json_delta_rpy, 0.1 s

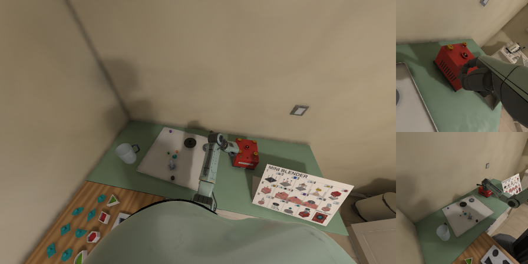R 428 -459 143, 0 -1 -100, -29 -96 1, 0, tips 42 93 114, 35 127 147, 7 48 77, -13 45 71. Base. Head -29 49. Camera 100 -35 952, 57 -31 -76, -48 -88 0

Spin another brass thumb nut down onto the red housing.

{"arm": {"position": {"x": -12.7, "y": -7.8, "z": 0.2}}}
